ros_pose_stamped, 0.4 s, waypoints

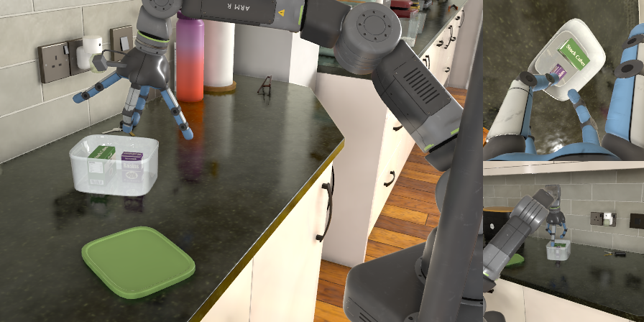R 499 436 133, 16 22 -96, 81 -58 0, 27, tips 0 -21 146, 111 0 133, 0 22 147, -114 0 130. Camera -449 759 477, 79 -48 -39, -50 -86 4
pose: {position: {x: 0.4987, y: 0.4362, z: 0.1327}, orientation: {x: -0.880, y: -0.454, z: -0.124, w: 0.062}}
gripper: {position: 0.0269}
thumb: {thumb_x: 0.0000, thumb_y: -0.0211, thumb_z: 0.1464}
index: {index_x: 0.1107, index_y: 0.0000, index_z: 0.1326}
middle: {middle_x: 0.0000, middle_y: 0.0218, middle_z: 0.1468}
ring: {ring_x: -0.1139, ring_y: 0.0000, ring_z: 0.1298}

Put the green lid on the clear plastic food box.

pose: {position: {x: 0.4613, y: 0.4472, z: 0.1252}, orientation: {x: -0.898, y: -0.420, z: -0.120, w: 0.060}}
gripper: {position: 0.0619}
thumb: {thumb_x: 0.0000, thumb_y: -0.0415, thumb_z: 0.1464}
index: {index_x: 0.1143, index_y: 0.0000, index_z: 0.1289}
middle: {middle_x: 0.0000, middle_y: 0.0409, middle_z: 0.1468}
ring: {ring_x: -0.1160, ring_y: 0.0000, ring_z: 0.1285}
